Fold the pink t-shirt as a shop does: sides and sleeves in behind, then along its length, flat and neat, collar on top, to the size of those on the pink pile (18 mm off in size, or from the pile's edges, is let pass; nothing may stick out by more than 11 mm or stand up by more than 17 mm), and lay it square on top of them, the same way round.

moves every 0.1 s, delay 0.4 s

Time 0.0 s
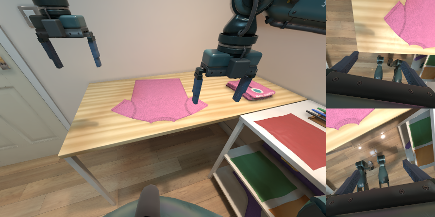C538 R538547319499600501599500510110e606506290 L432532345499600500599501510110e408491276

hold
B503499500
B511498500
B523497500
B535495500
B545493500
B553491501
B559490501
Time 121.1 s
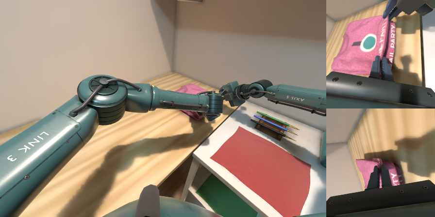C538 R576589390467563570542576451007e622537284 L549589366518563575553558438006e471535301

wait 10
L500501499499500499500
R501501499500499500500 L501501498499499498500
R501502498 L502502497499499498500
R501502498500498500500 L503502496499499498500
R501502498 L503502496498499497500
R501502498500498499500 L503502496498499497500
R501503498 L502502496498499498500
R501503499500499500500 L502502496
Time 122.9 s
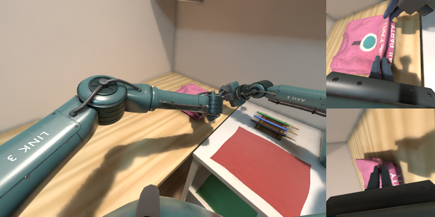C538 R576589389466563570542576452007e622538283 L549590365519563575555556438006e470535301

L502502497499500499500
hold
L501502498499500499500
hold
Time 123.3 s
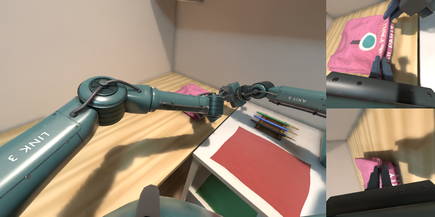C538 R577590389465563569544577453007e623538282 L550590364520564574558554439006e470535301

hold
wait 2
R501501499 L501501499
R501500499499500500504 L502500499499500500505
L502499498
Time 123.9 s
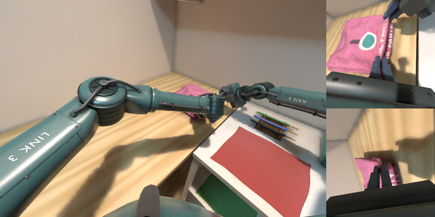C538 R577590389464562569544577454007e623539282 L550590363520564574559553439006e470536301

R501499499499500500507 L502499498499501500507
R500497499 L500497500
R500496500500499499506 L500497500500500500507
R500497500 L501498500
R500497500500500500505 L501498500500500500504
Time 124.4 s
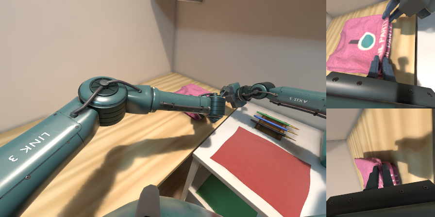C538 R577590388464563569544577453011e623539282 L551590363520564574558553438011e471536301

L500498500
R500499499 L500498499
R500499499
hold
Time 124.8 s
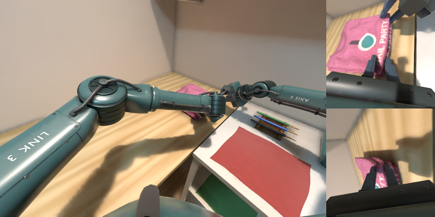C538 R577589388464563568545576453024e623538282 L551589363520564574558553438024e471535301

hold
hold
hold
hold
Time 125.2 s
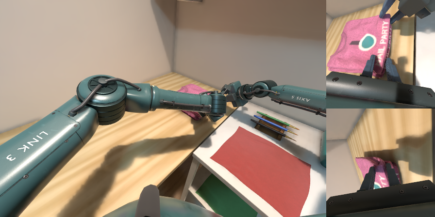C538 R577588388464563568544576453029e623538281 L551588362520565574558553438028e471535301

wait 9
R503499498500499500500 L498497496500500500503
R506497496500499500504 L496494491500499500505
R507494494500499500500 L493491489500498499500
R506492493 L491490488499499499500
R504489493498499499500 L486487488497499498500
R502485494496499498500e501491497 L483484488496499497500
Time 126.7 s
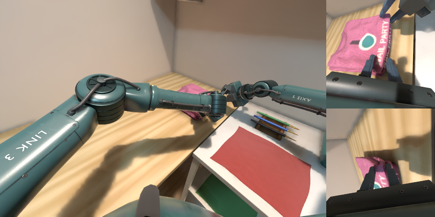C538 R578588387463563568545576453029e624538281 L551587361520564574558553438033e470534301

R499482493495499497500 L480482490495499496500
R497480493495499497500 L480483489495500496500
R496480493495499497500 L479484489495500496500
R495480494495499497500 L479486489495500496500
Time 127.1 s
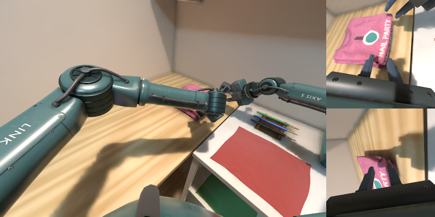C538 R580584384463565566546575453033e625538278 L546582356521566572561549438033e464530302

R493482495496499497500 L479489489495500497500
R492483496496499497500 L478492489495500497500
R491484496496499497500 L477494490495499496500
R490484497496500497500 L476495491495499496500
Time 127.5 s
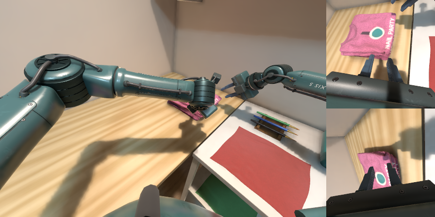C538 R579576381465571561550569448033e625534278 L537576351525569568564541435033e452525304

R488485497496500497500 L476496491495500497500
R487485497496500497500 L475496492495500497500e471497495
R486485497496500497500 L474496493495500497500e469496493
R484486497496499497500e491486508 L474496494495500496500
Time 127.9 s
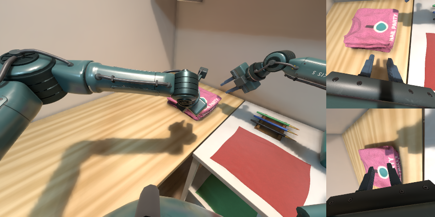C538 R575568379468576556554564445033e624530279 L528572346528573563566532433033e440524304

R483486497496499497500 L473496495495500496500
R482487498496500497500 L472497495495500497500
R481488498496500497500 L472498496495500497500
R480488499497499497500 L472498497496499497500
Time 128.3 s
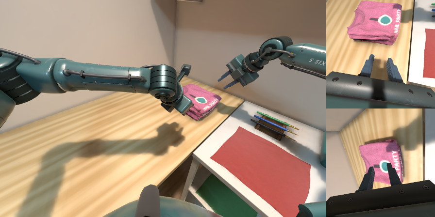C538 R569562378471581551557558441033e621526283 L517570343532575557568524430033e427523302

R481489499497500498500 L474499497496499497500
R483491500497500498500 L478499497496500497500
R486494500498500498500 L483499498497500498500
R489495500499500499500 L486500499498500499500
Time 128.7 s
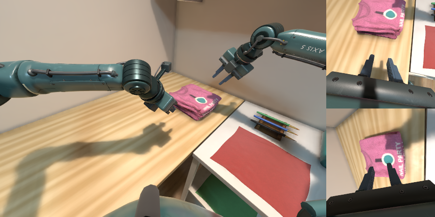C538 R561556376474585546560552439033e616521287 L505569341536577552569515429033e413524297

R495497500499500499500 L492500499
R498499500
hold
hold
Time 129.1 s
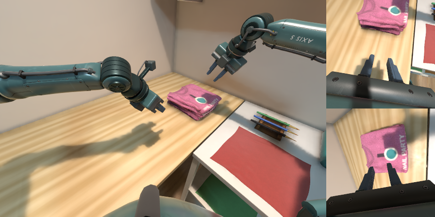C538 R555553376477587543562547437033e611517292 L496569339539578548570509429033e403526292

R505503501499500499500 L508501502
R509505503498500498500 L517501504500500499500e514496508
R514508505497500496500 L526502506
R516510506496500495503 L530502508501500499503
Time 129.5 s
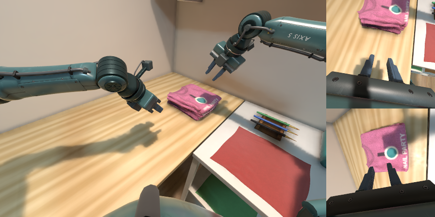C538 R554552376478588543562547437033e609516293 L495569339539579548570509429033e401527291

R518513506496500494500 L534503509
R518515506496501493500 L536504510
R517515507496501493500 L537506511501500499500
R517516507495500494500 L536506512
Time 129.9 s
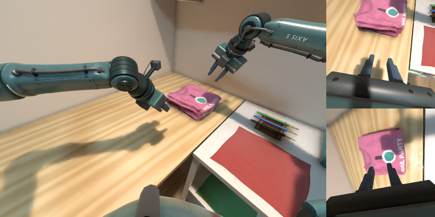C538 R558555378481590540564542435033e609517293 L503569341540578548570508429033e407526295

R516517506495500494500 L535507512501500499500e534503509
R515518506496501494500 L534507513501500499500e533503507
R513518506496501494500 L533508514501500499500e535505506
R513520506496500494500 L533509514
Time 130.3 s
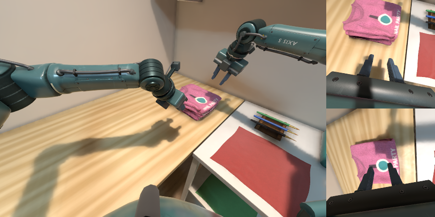C538 R564560380489593535566533433036e606518296 L516571345540577549570509429036e421527301

R512521506497500495500 L533510514501500499500
R511522506497500495500 L532511514
R510522506497500495500e491505507 L530513514501500499500
R509522505497500496500 L527513514
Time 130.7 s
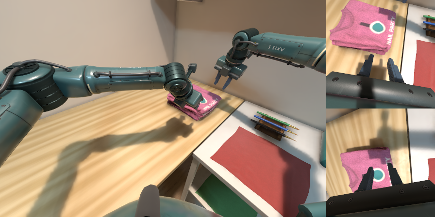C538 R571569383499596527569521430036e603520299 L533574352541576550570509429036e436529304

R506518503498500497500 L522511512
R505515502498500498500 L516508509
L509504504
R500502500 L503501501
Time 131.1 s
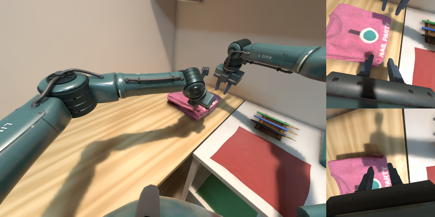C538 R576579386506597523570512429036e599522303 L546580358542576550570509429036e451534305

hold
R500500500
hold
R500504500 L500504500500500499500
